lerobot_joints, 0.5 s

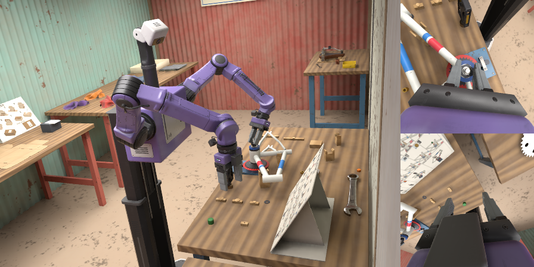R joints 155 34 15 111 -27 -67 70, 470 -280 282, 0 0 -100, -39 -92 0, 69. L joints 144 60 0 102 -9 -78 74, 377 359 162, -29 -50 -82, -86 51 0, 29. Torso joints 828. Base. Camera 889 -1399 933, -39 85 -35, 92 37 -13
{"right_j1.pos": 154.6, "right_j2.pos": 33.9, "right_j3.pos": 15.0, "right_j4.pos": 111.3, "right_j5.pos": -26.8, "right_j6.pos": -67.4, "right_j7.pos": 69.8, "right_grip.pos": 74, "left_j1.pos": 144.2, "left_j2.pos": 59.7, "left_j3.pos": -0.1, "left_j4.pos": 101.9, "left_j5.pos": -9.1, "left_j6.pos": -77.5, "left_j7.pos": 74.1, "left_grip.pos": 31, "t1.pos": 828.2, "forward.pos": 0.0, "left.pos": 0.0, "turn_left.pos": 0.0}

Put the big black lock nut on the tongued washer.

{"right_j1.pos": 154.7, "right_j2.pos": 33.9, "right_j3.pos": 15.0, "right_j4.pos": 111.2, "right_j5.pos": -26.6, "right_j6.pos": -67.5, "right_j7.pos": 69.9, "right_grip.pos": 74, "left_j1.pos": 142.6, "left_j2.pos": 59.5, "left_j3.pos": 0.8, "left_j4.pos": 101.4, "left_j5.pos": -9.3, "left_j6.pos": -77.5, "left_j7.pos": 73.0, "left_grip.pos": 1, "t1.pos": 827.1, "forward.pos": 0.1, "left.pos": 0.0, "turn_left.pos": 0.0}
